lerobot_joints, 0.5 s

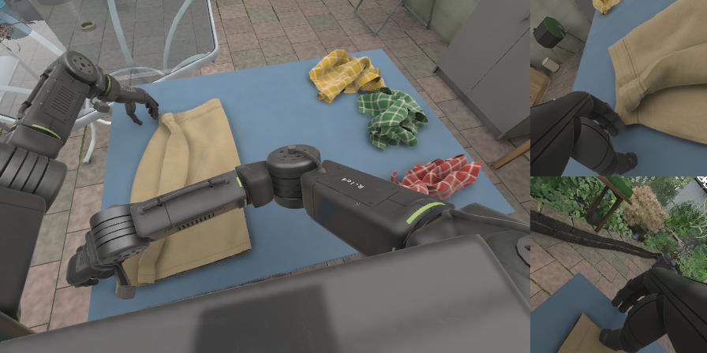R joints 55 -14 -93 92 46 -55 15, 242 292 820, -1 10 -100, -5 99 10, 31, tips 13 18 105, 17 61 106, 4 61 105, -10 61 102, -23 63 92. L joints 67 22 -50 34 80 -70 -60, 669 228 820, -5 9 -100, -50 86 10, 30, tips 12 -18 105, 17 -61 105, 3 -61 106, -10 -61 102, -23 -63 92. Torso joints 677. Base. Head -12 60. Camera 119 -12 1330, 49 -10 -87, -21 -98 0
{"right_j1.pos": 55.4, "right_j2.pos": -13.5, "right_j3.pos": -93.1, "right_j4.pos": 92.4, "right_j5.pos": 46.5, "right_j6.pos": -54.8, "right_j7.pos": 14.6, "right_grip.pos": 38, "right_thumb_x.pos": 12.8, "right_thumb_y.pos": 17.8, "right_thumb_z.pos": 104.6, "right_index_x.pos": 17.3, "right_index_y.pos": 61.1, "right_index_z.pos": 105.6, "right_middle_x.pos": 3.5, "right_middle_y.pos": 60.8, "right_middle_z.pos": 105.2, "right_ring_x.pos": -10.4, "right_ring_y.pos": 61.2, "right_ring_z.pos": 101.9, "right_little_x.pos": -23.4, "right_little_y.pos": 63.1, "right_little_z.pos": 91.6, "left_j1.pos": 66.5, "left_j2.pos": 21.8, "left_j3.pos": -50.3, "left_j4.pos": 33.8, "left_j5.pos": 80.1, "left_j6.pos": -70.2, "left_j7.pos": -60.3, "left_grip.pos": 38, "left_thumb_x.pos": 12.4, "left_thumb_y.pos": -17.9, "left_thumb_z.pos": 104.5, "left_index_x.pos": 17.2, "left_index_y.pos": -60.9, "left_index_z.pos": 105.3, "left_middle_x.pos": 3.1, "left_middle_y.pos": -60.9, "left_middle_z.pos": 105.6, "left_ring_x.pos": -10.5, "left_ring_y.pos": -61.1, "left_ring_z.pos": 102.3, "left_little_x.pos": -23.4, "left_little_y.pos": -62.7, "left_little_z.pos": 91.6, "t1.pos": 677.3, "forward.pos": 0.0, "left.pos": 0.0, "turn_left.pos": 0.0, "pan.pos": -11.9, "tilt.pos": 60.1}

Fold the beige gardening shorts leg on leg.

{"right_j1.pos": 55.9, "right_j2.pos": -13.2, "right_j3.pos": -92.1, "right_j4.pos": 94.0, "right_j5.pos": 46.0, "right_j6.pos": -55.8, "right_j7.pos": 15.8, "right_grip.pos": 59, "right_thumb_x.pos": 12.8, "right_thumb_y.pos": 7.7, "right_thumb_z.pos": 104.6, "right_index_x.pos": 17.3, "right_index_y.pos": 71.1, "right_index_z.pos": 105.6, "right_middle_x.pos": 3.5, "right_middle_y.pos": 70.8, "right_middle_z.pos": 105.2, "right_ring_x.pos": -10.4, "right_ring_y.pos": 71.2, "right_ring_z.pos": 101.9, "right_little_x.pos": -22.4, "right_little_y.pos": 71.1, "right_little_z.pos": 91.6, "left_j1.pos": 66.3, "left_j2.pos": 23.5, "left_j3.pos": -49.9, "left_j4.pos": 36.9, "left_j5.pos": 79.9, "left_j6.pos": -70.4, "left_j7.pos": -57.6, "left_grip.pos": 38, "left_thumb_x.pos": 12.6, "left_thumb_y.pos": -17.6, "left_thumb_z.pos": 105.1, "left_index_x.pos": 17.2, "left_index_y.pos": -60.8, "left_index_z.pos": 105.3, "left_middle_x.pos": 3.2, "left_middle_y.pos": -61.0, "left_middle_z.pos": 105.1, "left_ring_x.pos": -10.1, "left_ring_y.pos": -61.5, "left_ring_z.pos": 102.1, "left_little_x.pos": -23.6, "left_little_y.pos": -62.1, "left_little_z.pos": 91.7, "t1.pos": 677.3, "forward.pos": 0.0, "left.pos": 0.0, "turn_left.pos": 0.0, "pan.pos": -12.1, "tilt.pos": 60.0}
